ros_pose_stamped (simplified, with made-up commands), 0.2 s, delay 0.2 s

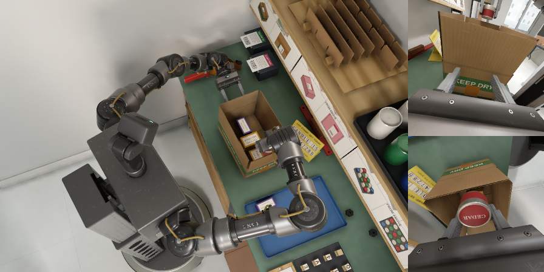R 526 -99 261, 6 34 -94, -98 19 1, 57. L 592 184 138, -18 -96 -24, -98 18 0, 70. Base. Camera 60 -424 1535, 20 35 -91, 84 -55 -3
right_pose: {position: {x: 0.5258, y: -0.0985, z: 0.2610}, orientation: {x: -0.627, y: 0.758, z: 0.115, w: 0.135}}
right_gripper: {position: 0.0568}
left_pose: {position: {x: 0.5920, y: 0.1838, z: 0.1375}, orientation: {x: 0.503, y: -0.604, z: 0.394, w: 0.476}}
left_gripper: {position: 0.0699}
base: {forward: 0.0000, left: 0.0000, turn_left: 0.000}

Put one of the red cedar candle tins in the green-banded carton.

right_pose: {position: {x: 0.5432, y: -0.0464, z: 0.1663}, orientation: {x: -0.633, y: 0.767, z: 0.066, w: 0.082}}
right_gripper: {position: 0.0470}
left_pose: {position: {x: 0.5917, y: 0.1834, z: 0.1374}, orientation: {x: 0.503, y: -0.604, z: 0.394, w: 0.476}}
